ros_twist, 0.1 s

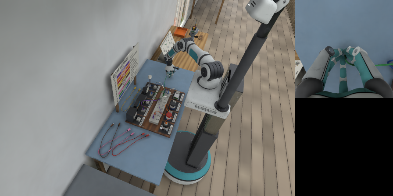R 418 -498 848, -20 -11 -97, 86 46 -23, 12, tips 0 -13 146, 12 -5 146, 11 9 146, -11 10 147, -12 -4 146. Base. Camera 141 1031 2196, 22 -62 -76, -93 -37 4

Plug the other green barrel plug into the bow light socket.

twist: {linear: {x: 0.015, y: 0.012, z: 0.001}, angular: {x: 0.16, y: -0.27, z: -0.03}}
gripper: {position: 0.001}
thumb: {thumb_x: 0.000, thumb_y: 0.000, thumb_z: 0.000}
index: {index_x: 0.000, index_y: 0.000, index_z: 0.000}
middle: {middle_x: -0.009, middle_y: 0.001, middle_z: 0.004}
ring: {ring_x: 0.000, ring_y: 0.000, ring_z: 0.000}
little: {little_x: 0.000, little_y: 0.000, little_z: 0.000}
cmd_vel: {linear: {x: 0.000, y: 0.000}, angular: {z: 0.00}}
